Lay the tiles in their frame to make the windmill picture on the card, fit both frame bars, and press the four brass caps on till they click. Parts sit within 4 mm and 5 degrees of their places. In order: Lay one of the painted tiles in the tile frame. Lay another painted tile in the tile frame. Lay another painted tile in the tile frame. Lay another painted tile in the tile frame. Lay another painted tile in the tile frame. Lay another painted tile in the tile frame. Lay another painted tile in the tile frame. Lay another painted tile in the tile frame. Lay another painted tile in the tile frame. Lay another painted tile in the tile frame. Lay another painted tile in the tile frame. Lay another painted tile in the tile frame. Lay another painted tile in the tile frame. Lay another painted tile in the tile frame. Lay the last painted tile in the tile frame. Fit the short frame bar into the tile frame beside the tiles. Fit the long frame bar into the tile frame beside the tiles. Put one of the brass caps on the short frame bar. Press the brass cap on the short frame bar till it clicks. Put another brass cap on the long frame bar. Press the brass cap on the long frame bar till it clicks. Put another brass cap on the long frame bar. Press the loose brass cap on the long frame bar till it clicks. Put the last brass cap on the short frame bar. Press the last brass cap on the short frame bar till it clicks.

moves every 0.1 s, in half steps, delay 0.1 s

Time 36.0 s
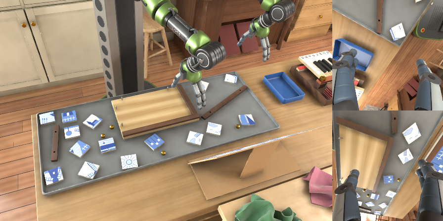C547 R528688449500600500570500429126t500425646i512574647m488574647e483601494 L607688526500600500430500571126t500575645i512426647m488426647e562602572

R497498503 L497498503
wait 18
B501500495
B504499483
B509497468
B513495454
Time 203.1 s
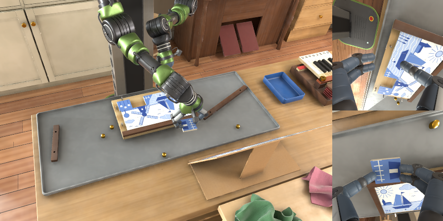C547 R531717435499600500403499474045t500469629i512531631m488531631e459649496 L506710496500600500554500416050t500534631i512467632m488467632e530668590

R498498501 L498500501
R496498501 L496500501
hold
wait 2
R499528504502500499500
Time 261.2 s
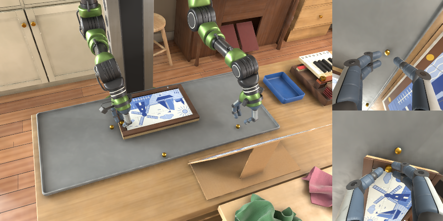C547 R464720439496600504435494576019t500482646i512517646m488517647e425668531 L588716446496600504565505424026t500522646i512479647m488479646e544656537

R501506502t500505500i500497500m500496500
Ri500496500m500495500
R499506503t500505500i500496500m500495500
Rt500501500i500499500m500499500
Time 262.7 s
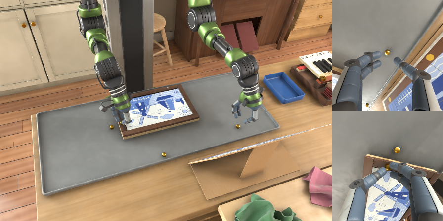C547 R464717439496600504436494576006t500489644i512512646m488511646e425668531 L588716446496600504565505424026t500522646i512479647m488479646e544656537

Rt500499501i500501500m500500501
Rt500501500i500499500m500499500
Rt500498501m500501500
Ri500499501
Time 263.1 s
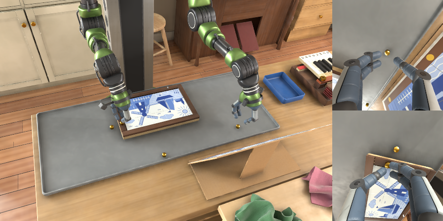C547 R464714439496600504436494576006t500488645i512511646m488511646e426668531 L588716446496600504565505424026t500522646i512479647m488479646e544656537

hold
R500498500t500495500i500505500m500505500
R506496498500496500500t500490500i500510500m500510500 L499494503
R516494491500488500500i500509500 L499490503
R541488472499470498500 L498482501
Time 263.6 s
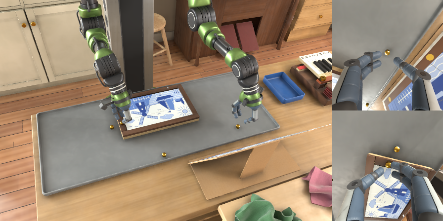C547 R465714438496600504433494574022t500480645i512519647m488519646e426668530 L588716447496600504565505424026t500522646i512479647m488479646e544656537

R568482451499450498500 L500474500
R601476429499430498500 L499456498
R622470414499416498500 L500442500502502499500
R636466406499408498500 L500446500
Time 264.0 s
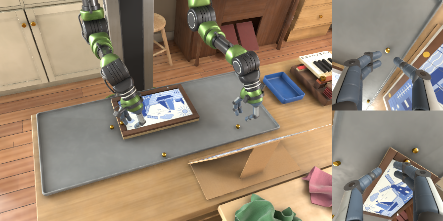C547 R481711427495600503410494544026t500478645i512521647m488521646e434663512 L588709446496600504565505424026t500522646i512479647m488479646e544656537

R636464406499408498500 L498460501
R622464416499418498500 L499478503500500500500
R601470429499434498500
R569478454499454498500 L499496503
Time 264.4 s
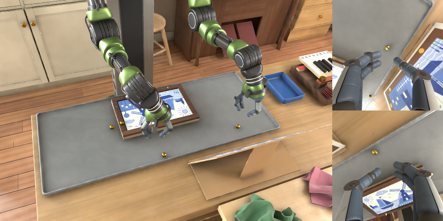C547 R503705411494600500400494494026t500478645i512521647m488521646e449647487 L588704446497600504564505424026t500522646i512479647m488479646e544656537

R538486475497474499500
R516492491
hold
hold
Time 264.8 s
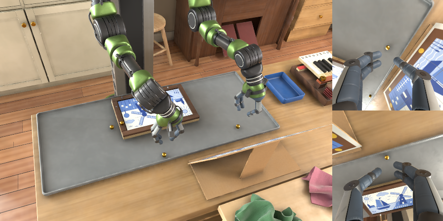C547 R509704407495600498402494482026t500478645i512521647m488521646e454641481 L588704446497600504564505424026t500522646i512479647m488479646e544656537

R497500503500500500500
hold
L499500503
R499508503e503504495 L499510503e501508496
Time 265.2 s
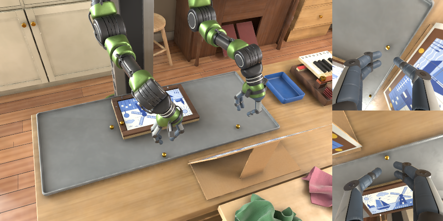C547 R509704407495600498402494482026t500478645i512521647m488521646e453641482 L588704446497600504564505424026t500522646i512479647m488479646e544656537

R499524503e502520493 L499526503e501524496
R499542503e502534493 L499542503e501540496
R498548501e502542493 L498548501e501546496
R498542501e501544496 L498542501e501546496
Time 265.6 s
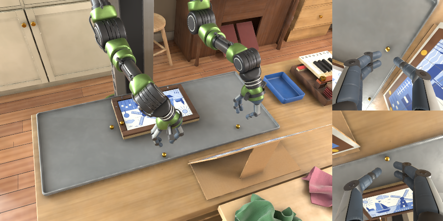C547 R509710407495600499402494482026t500478645i512521647m488521646e454646481 L588711446497600504564505424026t500522646i512479647m488479646e544662537

R498528501e501530496 L498528501e503532495
hold
R499500503 L499500503
hold
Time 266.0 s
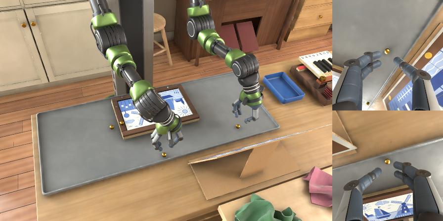C547 R508714407495600498402494482026t500478645i512521647m488521646e453651481 L588714446497600504564505424026t500522646i512479647m488479646e544666537

hold
hold
R499504503
R499532503
R499560503502498499500
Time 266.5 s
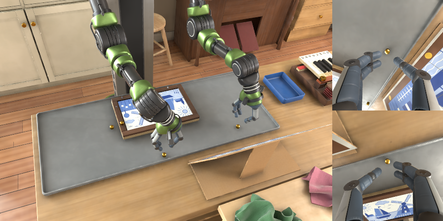C547 R509715407495600498402494482026t500478645i512521647m488521646e454651481 L588714446497600504564505424026t500522646i512479647m488479646e544666537

R499568503
R499558503
R499540503
R497526503t500504500i500495500m500496500
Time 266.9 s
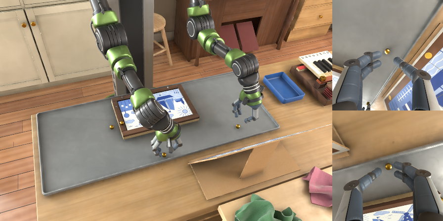C547 R509726407495600500402495482026t500478645i512521647m488521646e455647478 L588714446497600504564505424026t500522646i512479647m488479646e544666537

R499512503m500490500
Rt500504500i500494500m500494500
Rt500504500i500494500m500495500
R495504504t500504500i500495500m500497500
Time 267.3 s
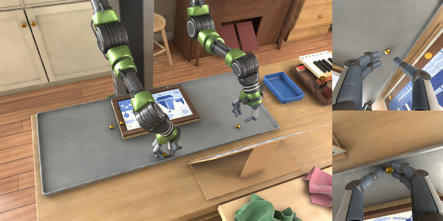C547 R509728407495600499402495481017t500481645i512516647m488515646e456646477 L588714446497600504564505424026t500522646i512479647m488479646e544666537

Rt500504500m500497500
Rt500504500
R496500506t500501500i500498499
R496492506t500505498i500495498m500495498
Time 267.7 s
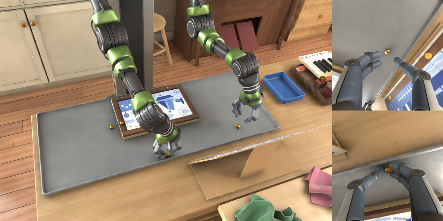C547 R509728407495600499402495481010t500485645i512512647m488512647e455646478 L588714446497600504564505424026t500522646i512479647m488479646e544666537

R496474506t500509496i500491497m500492497
R496456506t500511496i500491497m500491497
R493444511t500509496
R483444525
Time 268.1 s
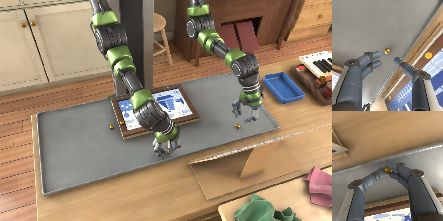C547 R508723407495600499402495481005t500487644i512509646m488510646e454650481 L588714446497600504564505424026t500522646i512479647m488479646e544666537

R464450552t500507497m500493497
R443460584t500506498i500494497
R422476616
R409488635i500494498
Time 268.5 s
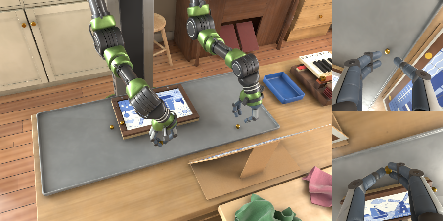C547 R502715417495600499402495481005t500487644i512509646m488510646e446663495 L588714446497600504564505424026t500522646i512479647m488479646e544666537

R402498645m500494498
R401500648i500495498
R401502648
R401504648
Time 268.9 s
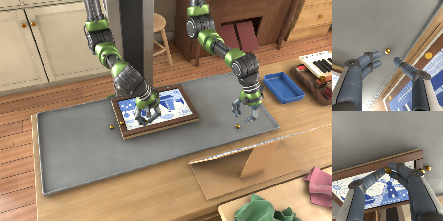C547 R485714443495600498402495482006t500487644i512509646m488510646e432676520 L588714446497600504564505424026t500522646i512479647m488479646e544666537

R401506648t500506498i500495498m500495498
R403506643t500505498
R413502629
R428498608503502501500
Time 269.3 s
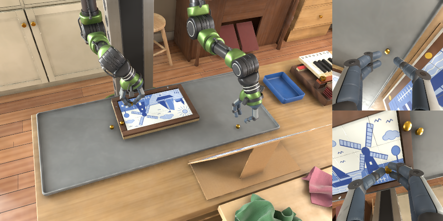C547 R468715468495600498402495482006t500487644i512509646m488510646e420678547 L588714446497600504564505424026t500522646i512479647m488479646e544666536

R453496574
R472496543
hold
R494498508
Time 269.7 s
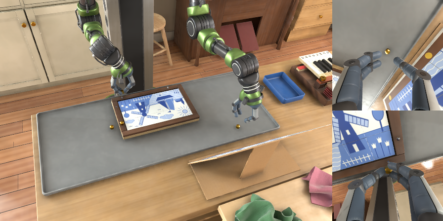C547 R459714481495600499402495482006t500487644i512509646m488510646e416677557 L588714446497600504564505424026t500522646i512479647m488479646e544666536

hold
hold
hold
R502506493
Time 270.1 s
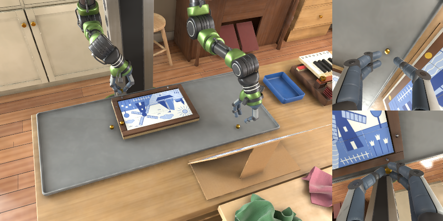C547 R459714481495600500402495482006t500487644i512509646m488510646e416677558 L588714446497600504564505424026t500522646i512479647m488479646e544666536

R503512484
R503514482498500501500
R500514487
R500512494
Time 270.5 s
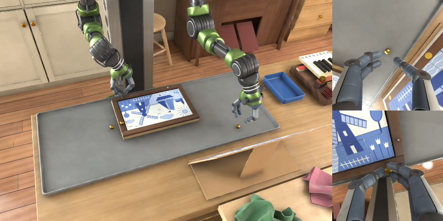C547 R460717478495600499402494482006t500487644i512509646m488510646e417677555 L588714446497600504564505424026t500522646i512479647m488479646e544666536

R499512498
hold
R498504501
R500504500
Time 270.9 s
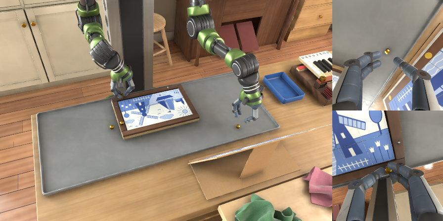C547 R460718478494600499402494482006t500487644i512509646m488510646e417677555 L588714446497600504564505424026t500522646i512479647m488479646e544666536

R501506502
R501506502
R499506503
R499506503
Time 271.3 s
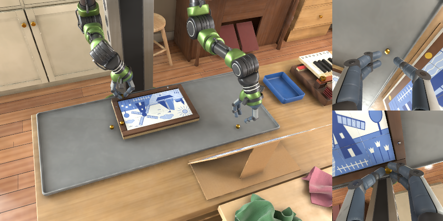C547 R460720478494600499402494482006t500487644i512509646m488510646e417677556 L588714446497600504564505424026t500522646i512479647m488479646e544666536

R499506503
hold
R498502501t500504499i500496499
Rt500501500i500499500m500498500
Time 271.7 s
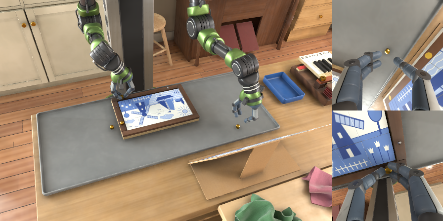C547 R460721478494600499402494482006t500487644i512509646m488510646e417677556 L588714446497600504564505424026t500522646i512479647m488479646e544666536

R501498502t500499500i500501500m500501500
R501496502t500498500i500502500m500502500
R501494502t500497500i500503500m500504500
R498488501t500496500i500504500m500505500
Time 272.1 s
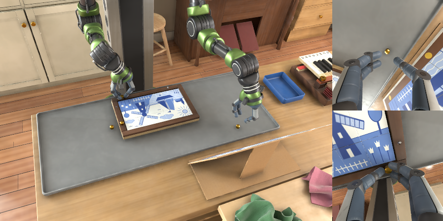C547 R460720478494600499402494482011t500484645i512511646m488512646e417677556 L588714446497600504564505424026t500522646i512479647m488479646e544666536

R499482503t500496500i500509500m500507500
R499478503i500507500
R501480502
R500486500t500499501
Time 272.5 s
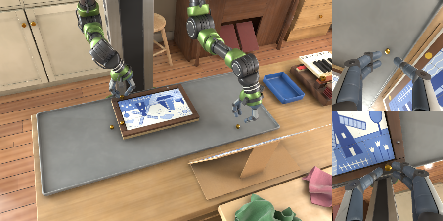C547 R460717478495600499402494482021t500480645i512518646m488519646e417677555 L588714446497600504564505424026t500522646i512479647m488479646e544666536

hold
hold
hold
R496496501500500494500t500504500i500496500m500496500
R494494500502500487500t500505500
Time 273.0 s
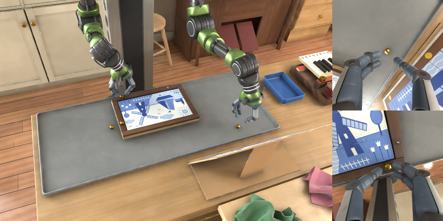C547 R460716478495600499402495482022t500480646i512519646m488519646e417677555 L588714446497600504564505424026t500522646i512479647m488479646e544666536

Rt500505500i500495500m500495500
R498500501t500505500i500495500m500495500
R501504502t500505500i500495500m500495500
R501506502t500505500i500495500m500495500
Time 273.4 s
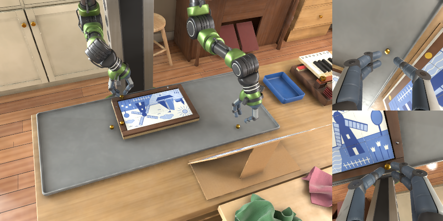C547 R459716477500600500402500482010t500486646i512513647m488513646e418677556 L588714446497600504564505424026t500522646i512479647m488479646e544666536

R499508503t500505500i500495500m500495500
R499510503t500505500i500495500m500495500
R498512501t500505500i500495500m500495500
R498514501t500502499i500499499m500499499
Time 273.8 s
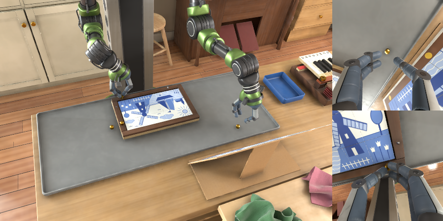C547 R459717478500600500402500482000t500492646i512508647m488508647e417677556 L588714446497600504564505424026t500522646i512479647m488479646e544666536

R499516503t500504498i500497499m500497499
R499518503
R498518501
R498518501
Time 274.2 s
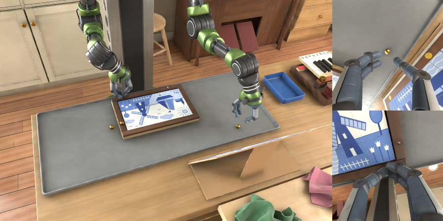C547 R460719478501600500402500482000t500494645i512506646m488507647e417677556 L588714446497600504564505424026t500522646i512479647m488479646e544666536

R496516501
R496512501
R496502501
R496490501
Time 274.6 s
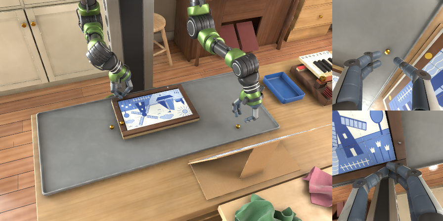C547 R460719478501600500402501482000t500494644i512506646m488508647e417677556 L588714446497600504564505424026t500522646i512479647m488479646e544666536

R501486502500500506500t500499500i500501499m500500499
R503482501497500509500t500493501i500507500m500506500
R503484503497500509500t500488501i500511501m500509500
Ri500510501m500509501
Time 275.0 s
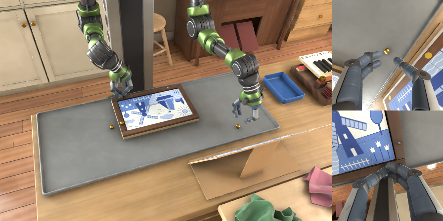C547 R460717477497600499402497482002t500490645i512509646m488510646e417677555 L588714446497600504564505424026t500522646i512479647m488479646e544666536

R501498502m500506500
R500504500
R500512500
R499518503
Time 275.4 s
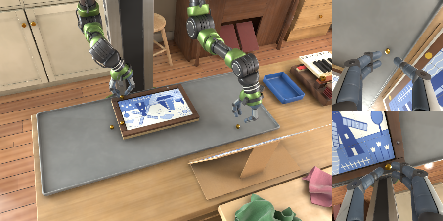C547 R460717478495600499402495482018t500482646i512517647m488517647e417677555 L588714446497600504564505424026t500522646i512479647m488479646e544666536

R499520503
R499516503
R498512501
Rt500505500i500495500m500496500
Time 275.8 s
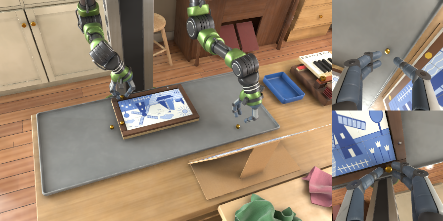C547 R460720478495600499402495482019t500482646i512517647m488517647e417677556 L588714446497600504564505424026t500522646i512479647m488479646e544666536

R501504502t500506500m500495500
R501502502i500495500m500495500
Rt500503499i500497499m500497499
Rt500501500i500499500m500497500
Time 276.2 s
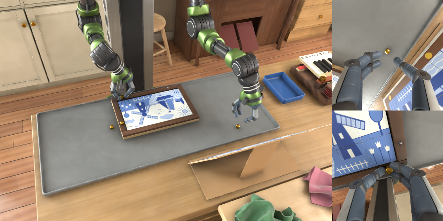C547 R460721478495600499402495482009t500487645i512512647m488513647e417677556 L588714446497600504564505424026t500522646i512479647m488479646e544666536

R498500501
R498498501i500499500m500497500
R499496503
R499492503m500497499
R499490503
R501486502t500502499m500497499
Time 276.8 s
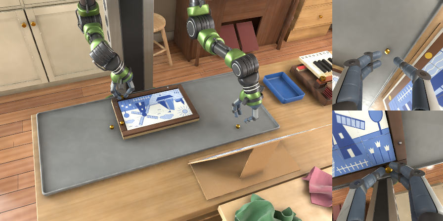C547 R460720478495600499402495482008t500486646i512512647m488512647e417677556 L588714446497600504564505424026t500522646i512479647m488479646e544666536

R500480500
R498476501m500500499
R498474501t500499500m500501500
R499478503t500499500
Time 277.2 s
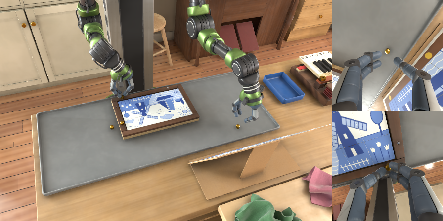C547 R460716478495600499402495482006t500488645i512512647m488510646e417677555 L588714446497600504564505424026t500522646i512479647m488479646e544666536

R501486502
hold
hold
Rm500501500
